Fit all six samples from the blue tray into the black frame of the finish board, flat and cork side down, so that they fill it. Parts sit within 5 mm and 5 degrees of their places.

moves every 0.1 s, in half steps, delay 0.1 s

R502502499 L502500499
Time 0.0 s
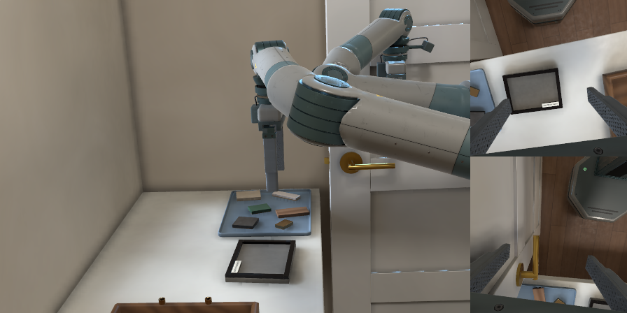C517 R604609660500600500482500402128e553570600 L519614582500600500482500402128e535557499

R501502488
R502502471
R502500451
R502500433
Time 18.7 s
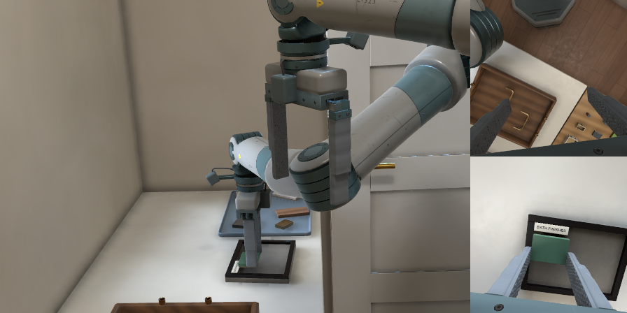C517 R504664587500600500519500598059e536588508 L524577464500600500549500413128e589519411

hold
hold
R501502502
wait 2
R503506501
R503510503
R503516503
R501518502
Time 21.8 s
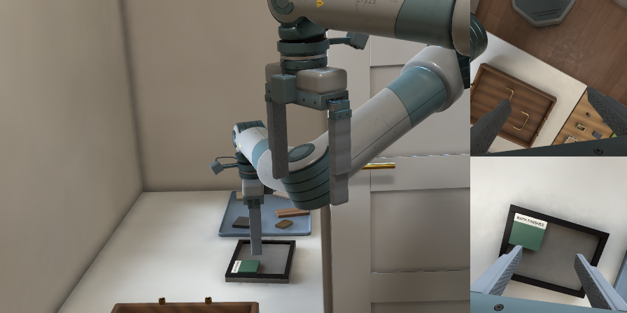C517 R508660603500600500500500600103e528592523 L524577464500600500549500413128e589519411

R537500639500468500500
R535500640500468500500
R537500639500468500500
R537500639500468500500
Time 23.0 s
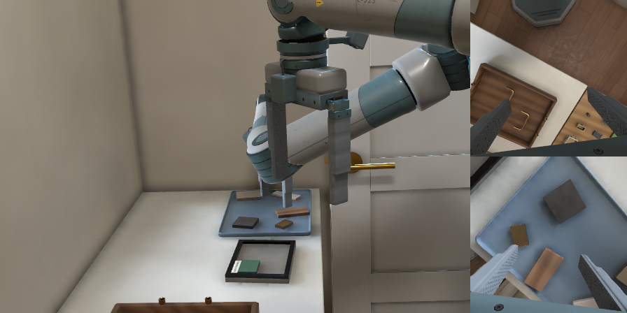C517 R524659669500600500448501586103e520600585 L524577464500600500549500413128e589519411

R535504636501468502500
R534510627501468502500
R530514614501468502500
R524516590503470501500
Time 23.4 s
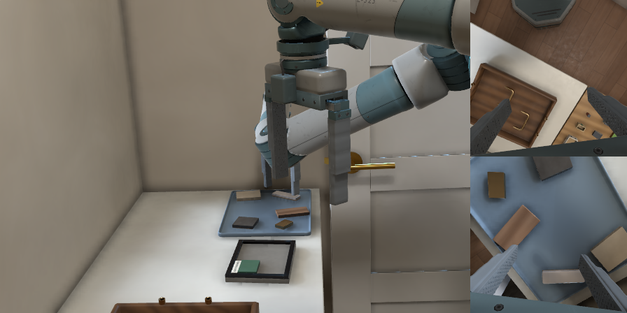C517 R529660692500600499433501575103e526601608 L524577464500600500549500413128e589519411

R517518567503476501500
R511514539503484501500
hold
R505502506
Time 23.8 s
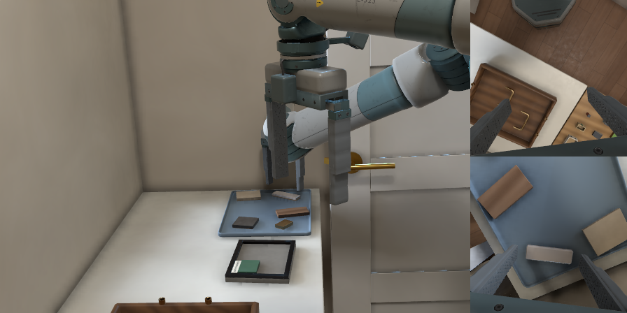C517 R532663705500600500423500564103e532601620 L524577464500600500549500413128e589519411

hold
hold
R502518499
R502534499
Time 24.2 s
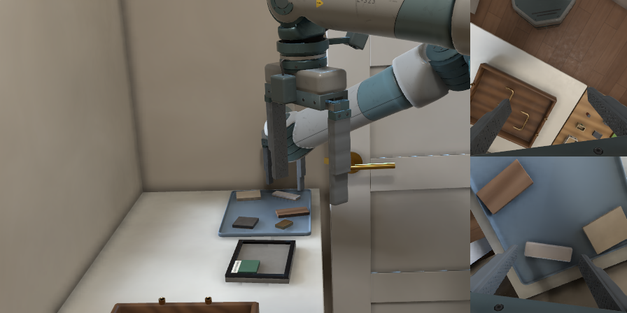C517 R533664706500600500422500563103e532601621 L524577464500600500549500413128e589519411

R502542499
R502536499
R503524501
R502516499
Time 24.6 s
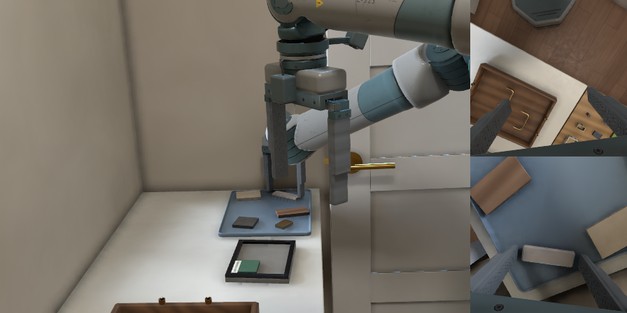C517 R533670706500600500422500563103e534603621 L523577464500600500549500413128e589519411

hold
hold
hold
R502500499500500500479
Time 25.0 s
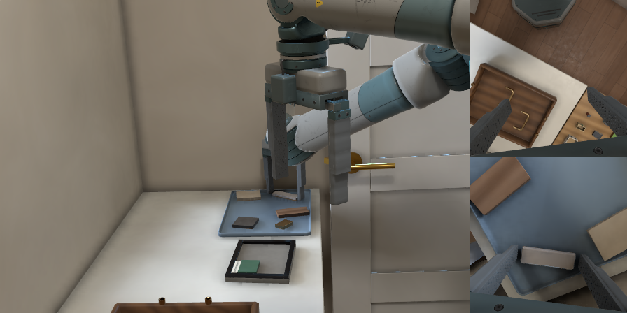C517 R533671705500600500422500563103e534603621 L524577464500600500549500413128e589519411

hold
hold
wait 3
R503484501500500500490
R503470497
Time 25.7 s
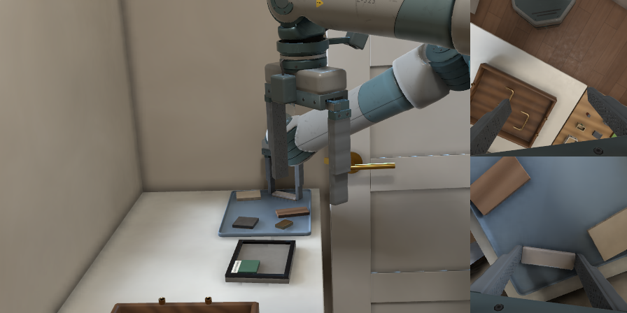C517 R533671705500600500422500563089e534603621 L524577464500600500549500413128e589519411

R501454482500508500500
R498450461500518500500
R495454436500528500500
R493462413498532501500
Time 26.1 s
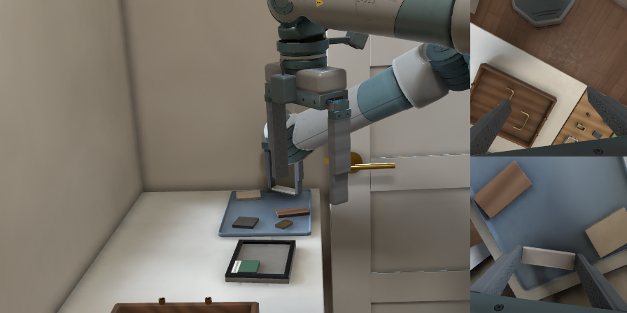C517 R532665703500600500425500566089e531601618 L524577464500600500549500413128e589519411

R490474395498534501500
R488484382498536501500e461504390
R487492374499536498500
R488496372499536498500
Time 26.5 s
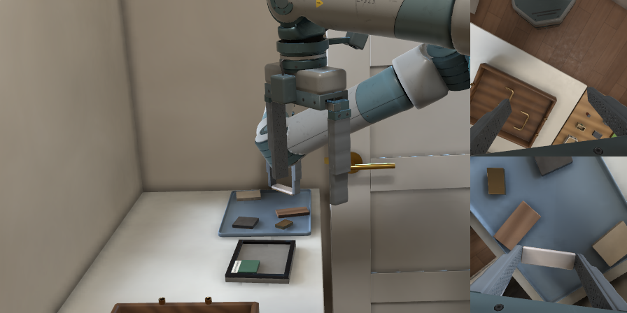C517 R530660688499600500439499579089e524601603 L524577464500600500549500413128e589519411

R487498370499536498500
R489500369497536499500
R487500370498536501500
R488500372498534501500
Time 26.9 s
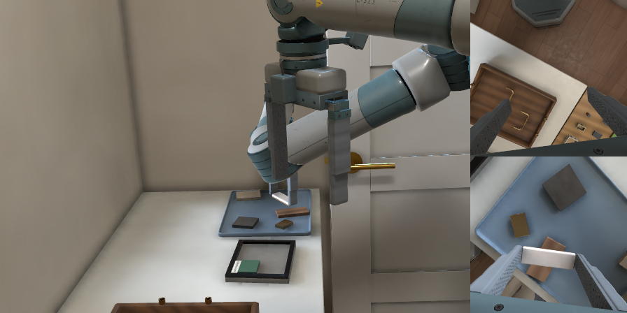C517 R528659666500600501457499590089e520601582 L523577464500600500549500413128e589520411

R488500372500534500500
R488500372499534498500
R487500370499536498500
R488500372499536498500
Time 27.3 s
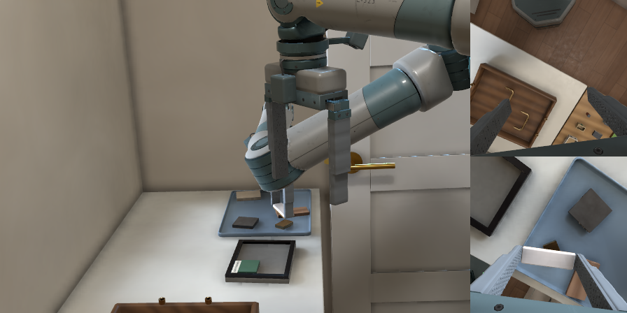C517 R525659643500600501478499597089e518596555 L524577464500600500549500413128e589519411

R488504372498536501500
R487506374498536501500
R487512380498536501500
R489516393500534500500
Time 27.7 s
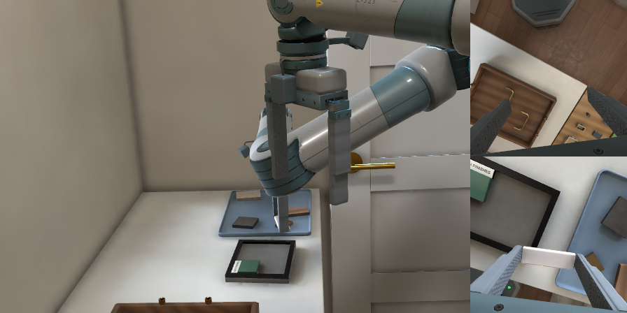C517 R522660621500600500499500600089e522591535 L524577464500600500549500413128e589519411

R492524416500532500500
R496526438500528500500
R499520463
hold
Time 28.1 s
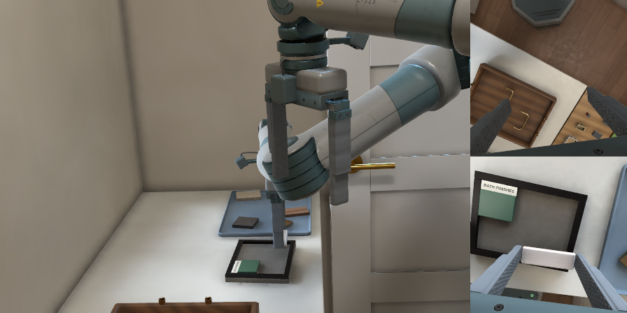C517 R521663608500600500517500599089e527589523 L524577464500600500549500413128e589519411

hold
hold
hold
R502506499
R502512499500502500500
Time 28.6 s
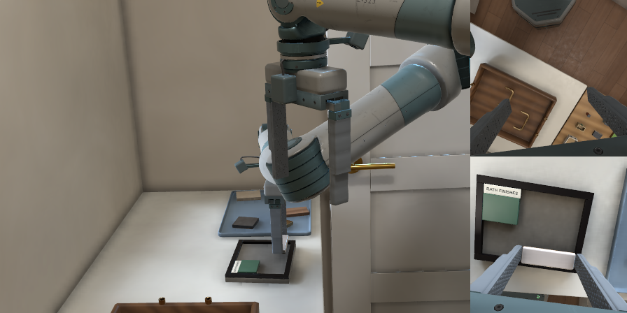C517 R521664606500600500518500598089e527589522 L524577464500600500549500413128e589519411

R502516499
R500518500
R501518502
R503516501
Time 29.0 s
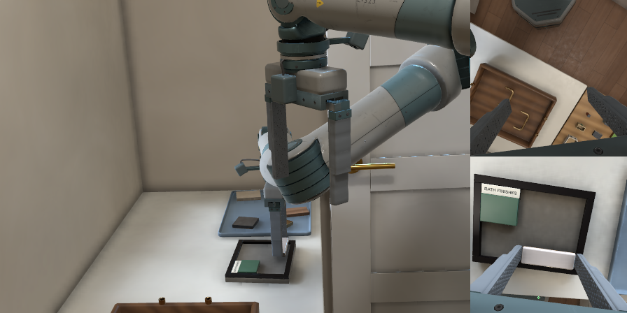C517 R521666606500600500519500598089e528590522 L524577464500600500549500413128e589519411

R505510502
R508506503
hold
hold
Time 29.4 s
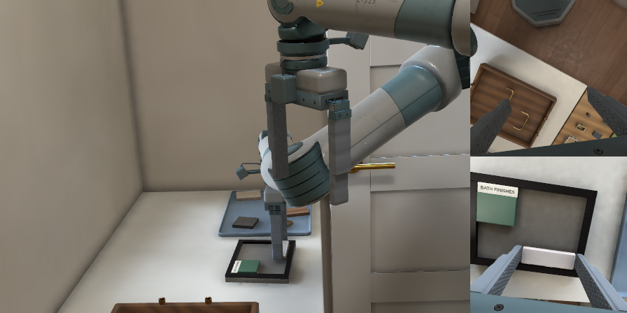C517 R521668606500600500519500598089e528591523 L524577464500600500549500413128e589519411

hold
hold
R502500499500500500510
R502500499500500500509
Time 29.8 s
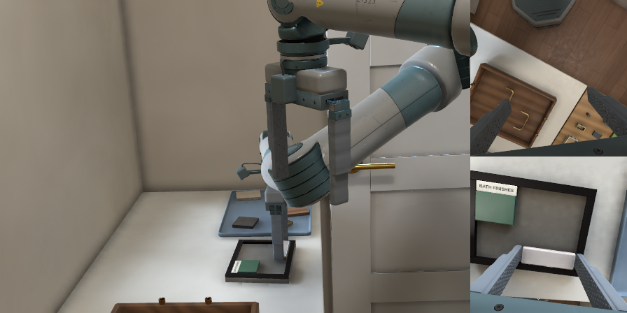C517 R521668607500600500519500598090e528591523 L524577464500600500549500413128e589519411

hold
R501502502
R501494502
R503478501
R504466509500498500500
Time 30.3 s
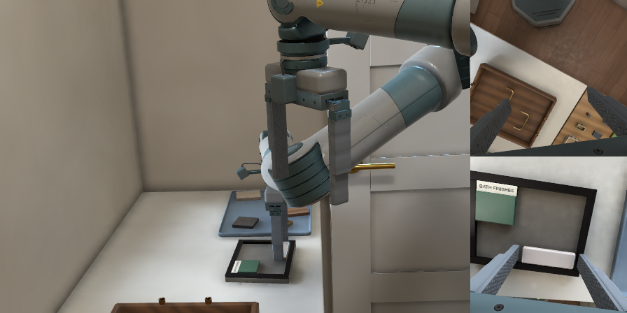C517 R521668607500600500519500598098e528591523 L524577464500600500549500413128e589519411

R507460525500494500500
R512464550500490500500
R517472571500488500500
R523480593500488500464e463508592
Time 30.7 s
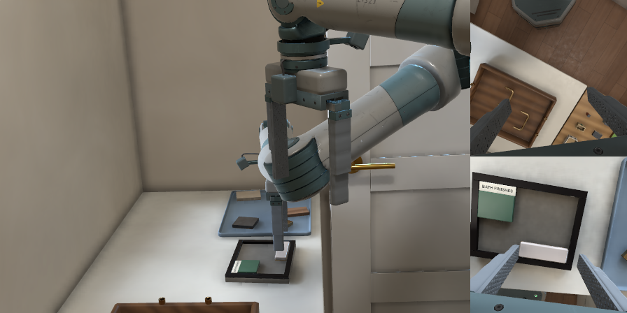C517 R522662610500600500517500599098e526589526 L524577464500600500549500413128e589519411

R525488609500488500500
R525492618498486501500
R527498622500486500500
R528500624500486500500
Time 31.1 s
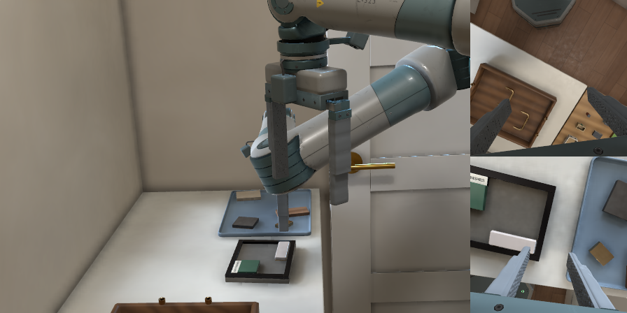C517 R525659626500600500510500600062e520591542 L524577464500600500549500413128e589519411

R528500625500488500500
R528500625501488502500
R527504626501486502500
R526508620501486502500
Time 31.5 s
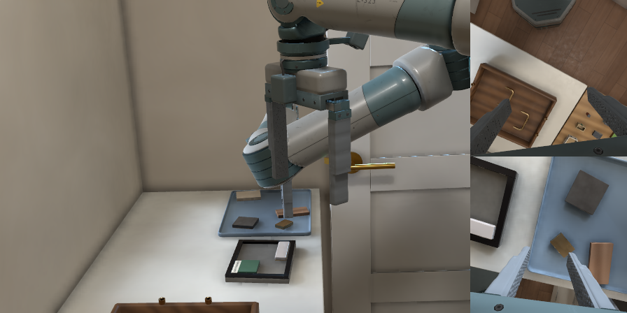C517 R530659647500600499502501600062e517595564 L524577464500600500549500413128e589519411

R523512608501486502500
R522516591503488501500
R516520570503488501500
R513518547
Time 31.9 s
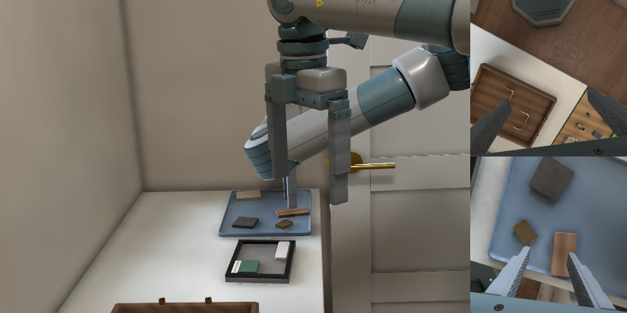C517 R533661666500600499494501600062e518598583 L524577464500600500549500413128e589520411

R507510525500494500500
R505504511500498500500
hold
hold
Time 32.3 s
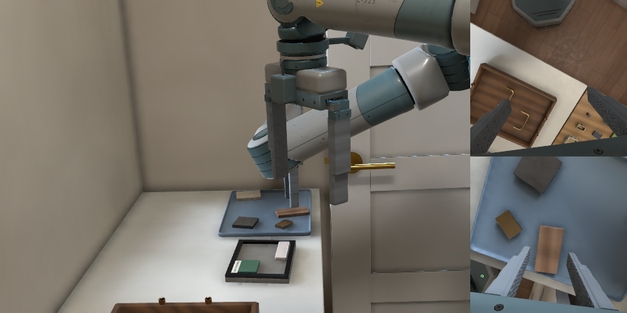C517 R535663672500600500490500600062e520600589 L524577464500600500549500413128e589520411

hold
hold
hold
R503500497
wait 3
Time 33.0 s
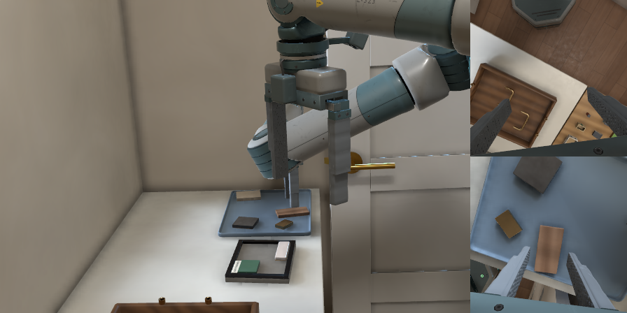C517 R535663672500600500490500600062e520600589 L524577464500600500549500413128e589520411

hold
R502518499
R502532499
R502540499
R503534501
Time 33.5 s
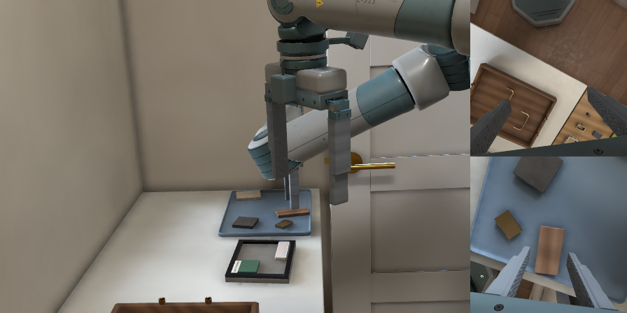C517 R535666671500600500490500599062e521601588 L524577464500600500549500413128e589520411

R503526501
R502516499
hold
R502504499
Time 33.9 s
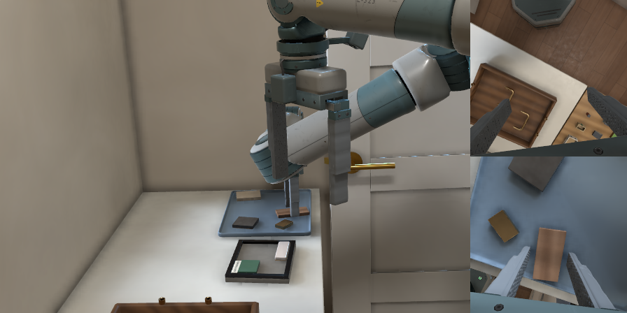C517 R535670672500600500490500600062e522603588 L524577464500600500549500413128e589520411

hold
R503502501500500500473
hold
hold
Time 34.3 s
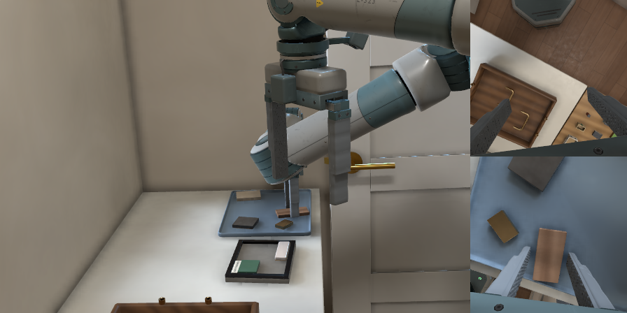C517 R535671672500600500490500600048e522603588 L524577464500600500549500413128e589520411

R502500499
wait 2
R502484499
R501468497
R494454483501504502500
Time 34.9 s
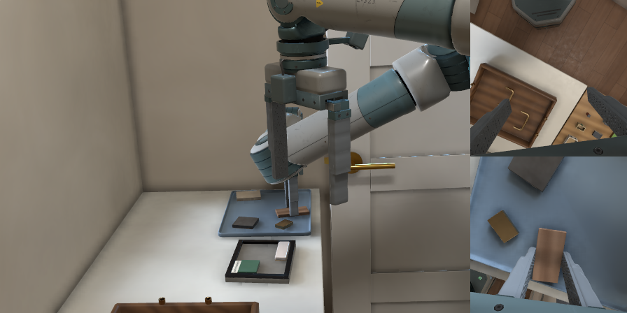C517 R534670672500600500490500600043e521603588 L523577464500600500549500413128e589520411

R487452462500508500500
R475456435500512500500
R463462414500514500500
R454474394500514500500
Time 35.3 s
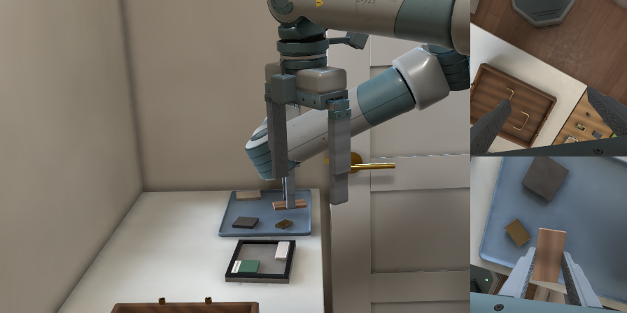C517 R532662665500600500495500600043e519599583 L524577464500600500549500413128e589520411

R447484379500514500500
R444492372500516500500
R443496370500516500500
R443502370498516501500
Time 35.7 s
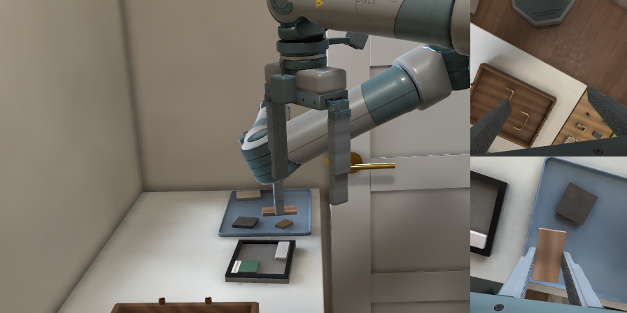C517 R523659646500600501503499600043e516594564 L523577464500600500549500413128e589520411

R444506372498516501500
R447512379498516501500
R453518392500514500500
R463522414500514500500
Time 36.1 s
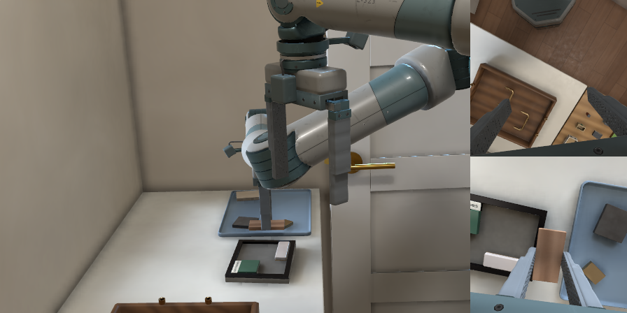C517 R512661623500600500514500599043e520588539 L524577464500600500549500413128e589519411

R473524435500512500500
R483518462498508501500
hold
hold
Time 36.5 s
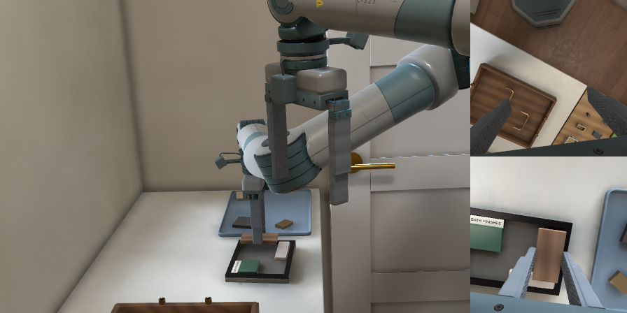C517 R508664615500600500519500598043e522588532 L524577464500600500549500413128e589519411

R502502499
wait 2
R503506501
R503510501
R503516501
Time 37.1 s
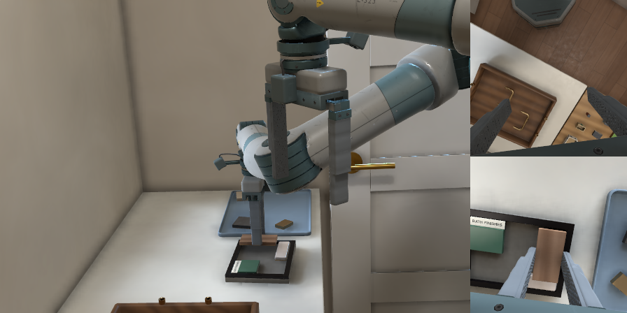C517 R508664614500600500519500598043e522588532 L524577464500600500549500413128e589519411

R503518501
R503518501
R503516501
R503512501
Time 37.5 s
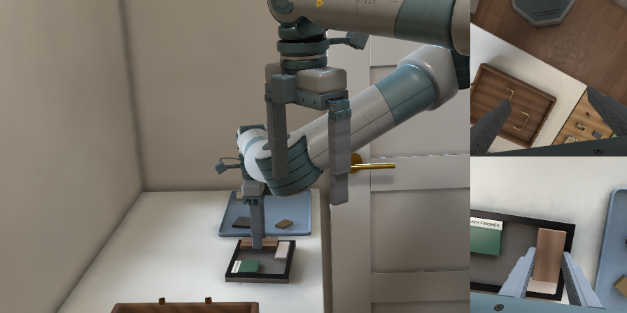C517 R508667614500600500519500598043e523590532 L524577464500600500549500413128e589519411

R502508504
hold
hold
hold
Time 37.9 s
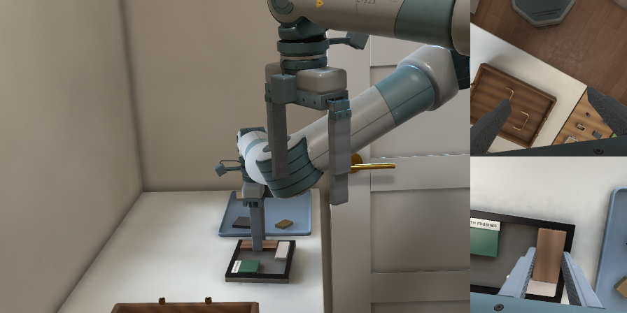C517 R508668615500600500519500598043e523590532 L524577464500600500549500413128e589519411

hold
R503500501500500500510
R503500501500500500509
hold
hold
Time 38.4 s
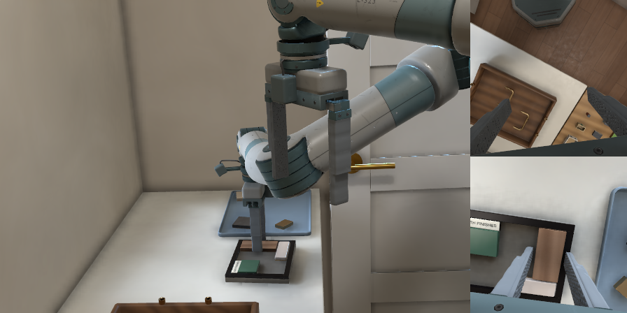C517 R508668615500600500519500598053e523590533 L524577464500600500549500413128e589519411

R502492499
R502478499
R502466504500494500500
R500462511500482500500
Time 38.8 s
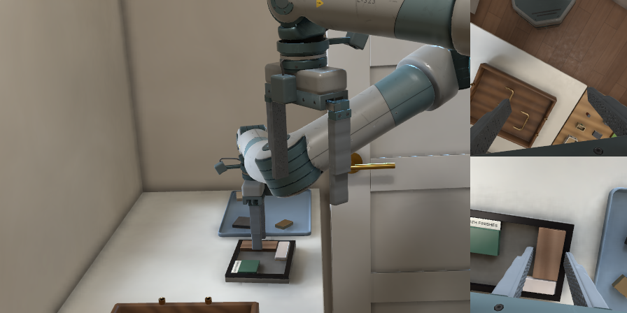C517 R508666615500600500519500598052e523590532 L524577464500600500549500413128e589519411

R498464521500470500500
R497470532500460500500
R495478542500456500525
R495486551500454500500
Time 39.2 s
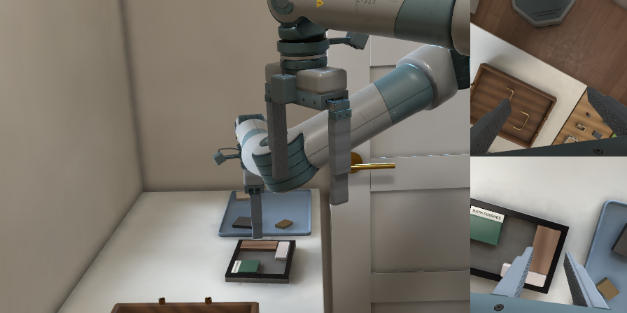C517 R508660619500600500502500600052e521588534 L524577464500600500549500413128e589519411

R494494553500452500500
R493498556500452500500
R491500557501452502500
R493500556501454502500
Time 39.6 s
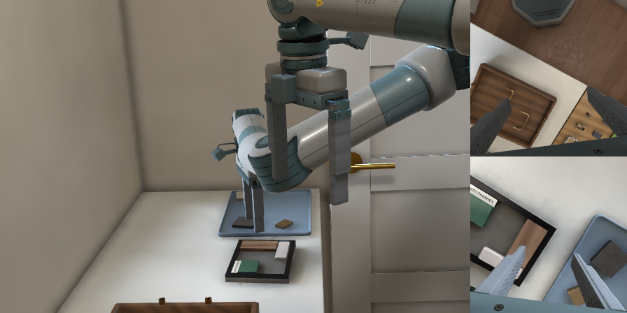C517 R506659627500600500475500597077e519591543 L524577464500600500549500413128e589519411

R493500556501454502500
R493500556500454500500
R493500556500454500500
R493500556500452500500
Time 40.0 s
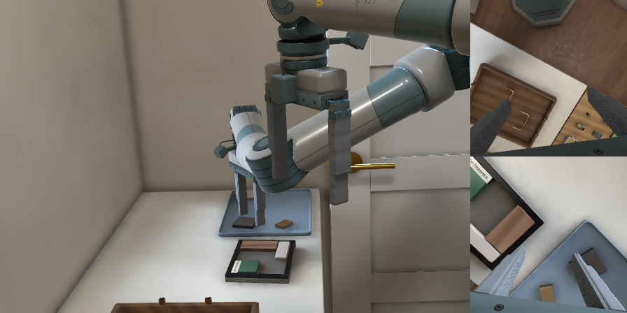C517 R504659638500600500447500585077e518595555 L524577464500600500549500413128e589519411

R493500556501452502500
R493500556501452502500
R493502556501454502500
R493504556500454500500
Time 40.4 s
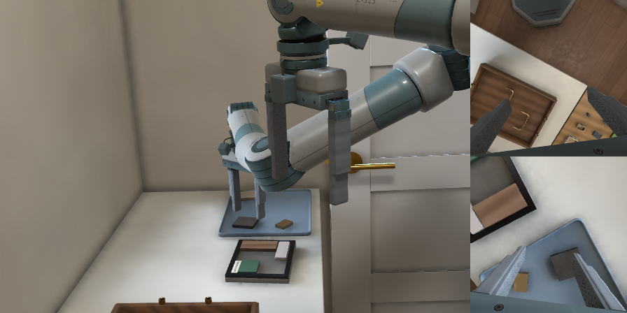C517 R503659646500600500428500570077e518598562 L524577464500600500549500413128e589519411

R494508553500454500500
R494512549500454500500
R495516542501456502500
R497518532501460502500
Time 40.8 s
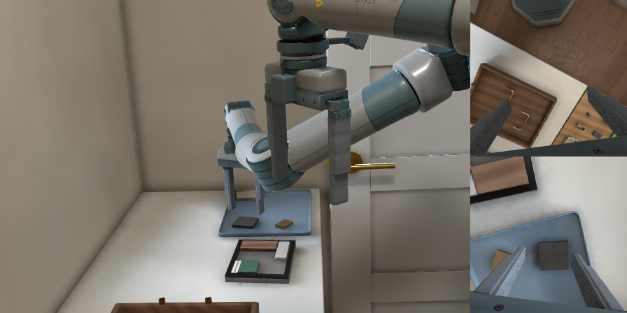C517 R501661656500600500411500546077e519601573 L524577464500600500549500413128e589520411

R499518522501470502500
R500512511501482502500
hold
hold
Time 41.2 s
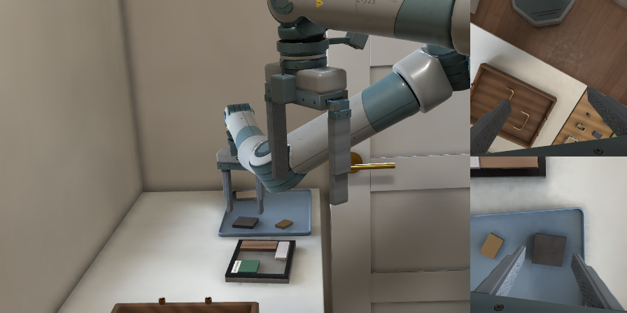C517 R501663658500600500406500533077e521603576 L524577464500600500549500413128e589520411

R502500499
R502500499500500500500
R502502499
R502516499
R500532500
R500538500
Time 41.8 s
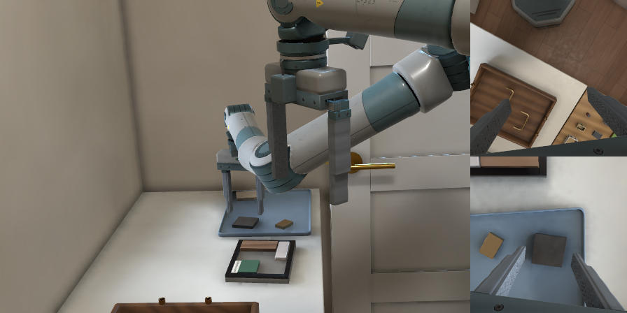C517 R501664658500600500406500533077e521604576 L524577464500600500549500413128e589519411

R502534499
R502524499
R504516498
R502508499
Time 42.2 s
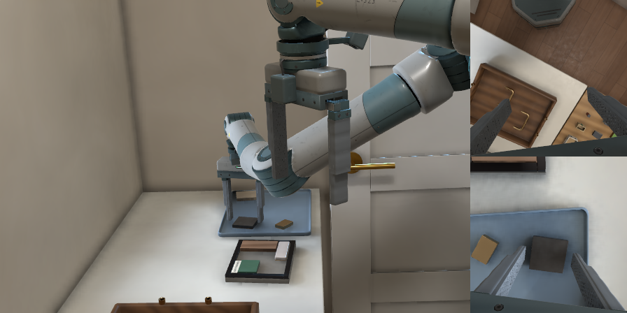C517 R501669658500600500406500533077e522606576 L523577464500600500549500413128e589519411

hold
hold
R502500499500500500473
hold
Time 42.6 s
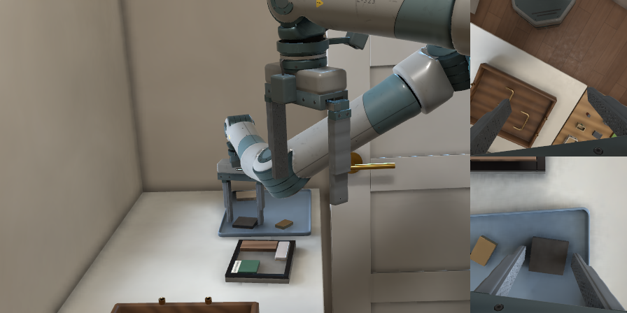C517 R501671658500600500406500533077e522606576 L524577464500600500549500413128e589519411

hold
hold
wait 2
R503484501
R503470497
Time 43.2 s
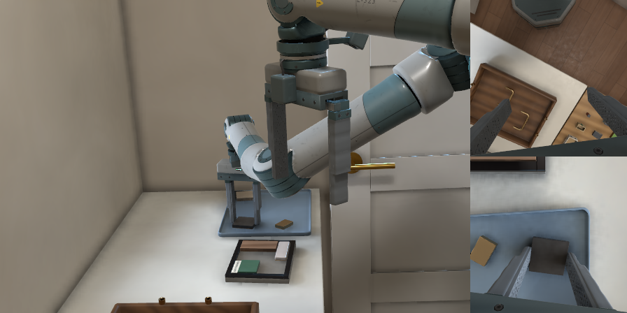C517 R501670658500600500406500533059e522606576 L524577464500600500549500413128e589519411

R503454483500498500500
R505452463500496500500
R504454437500494500500
R503462415500492500500
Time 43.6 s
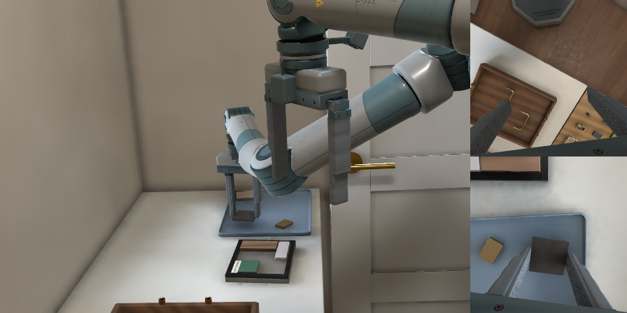C517 R501664655500600500405500532059e521604574 L524577464500600500549500413128e589519411

R505474395500492500500
R506484383499492498500
R507492376499492498500
R506496374499492498500
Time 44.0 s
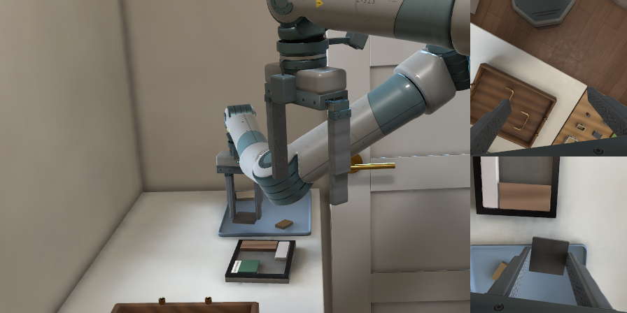C517 R501659636500600501404500527059e523604554 L524577464500600500549500413128e589519411

R507502371498492501500
R506506372498492501500
R505512381498492501500
R505516395499492498500
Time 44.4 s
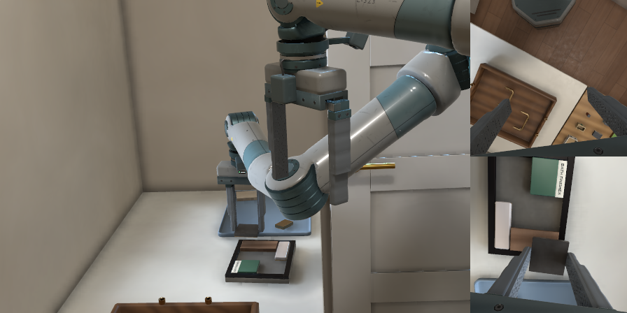C517 R502660615499600500403499522059e529604535 L524577464500600500549500413128e589519411

R506522416
R505524438500494500500e528498446
R503518463e518498468
hold
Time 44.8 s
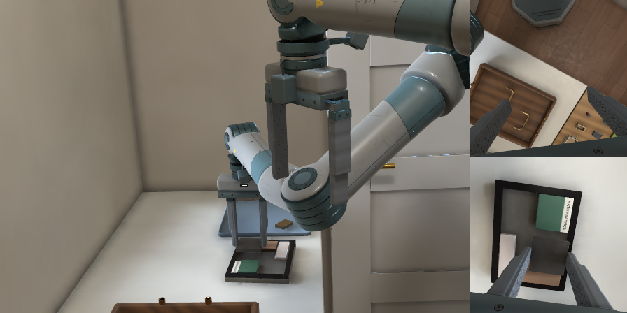C517 R502663604500600500402500519059e533604526 L524577464500600500549500413128e589519411

hold
hold
hold
R503506501
R504512500
